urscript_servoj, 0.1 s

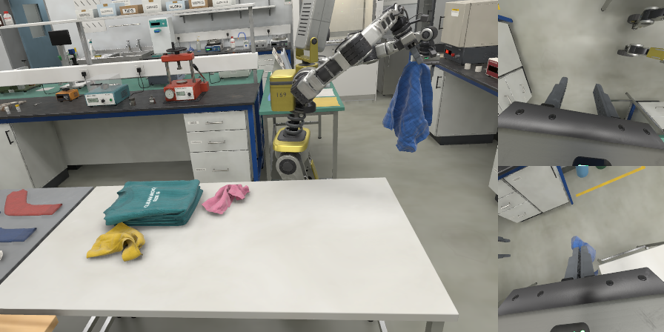R joints 132 34 -95 94 99 -89 60, 489 -132 1291, 53 1 -85, 1 -100 0, 2. L joints 98 20 -72 51 83 -110 -64, 575 178 1142, 0 -1 -100, -99 10 0, 50. Torso joints 455. Base. Camera 200 -1696 1571, -25 87 -42, 97 23 -8
servoj([2.3088, 0.5952, -1.6660, 1.6459, 1.7205, -1.5600, 1.0398]) # right
rq_move(249) # right
servoj([1.7022, 0.3412, -1.2520, 0.8962, 1.4434, -1.9279, -1.1183]) # left
rq_move(140) # left
set_torso([0.455])
set_base([0.000, 0.000, 0.0000])

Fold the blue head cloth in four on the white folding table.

servoj([2.3102, 0.5944, -1.6672, 1.6468, 1.7188, -1.5626, 1.0471]) # right
rq_move(248) # right
servoj([1.7030, 0.3372, -1.2526, 0.8921, 1.4426, -1.9278, -1.1185]) # left
set_base([0.001, 0.000, -0.0544])
